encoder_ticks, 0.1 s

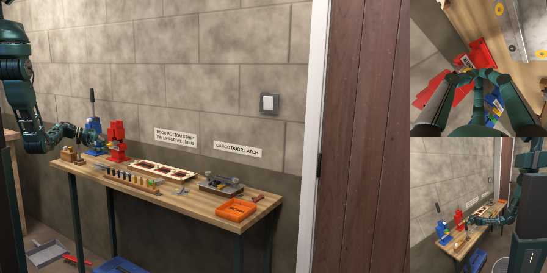R joints -96 12 86 -74 -78 -59, 202 500 103, 43 64 -64, -90 21 -39, 0, tips 0 -8 153, 7 4 154, -8 5 153. Torso joints 762. Base. Camera 907 -1239 577, -8 97 -23, 100 8 -1
953,2187,3030,1211,1165,1375,0,0,-8,153,7,4,154,-8,5,153,762,0,0,2048

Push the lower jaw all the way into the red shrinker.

956,2190,3025,1212,1168,1375,0,0,-3,151,-1,0,150,-2,2,150,762,0,0,2048
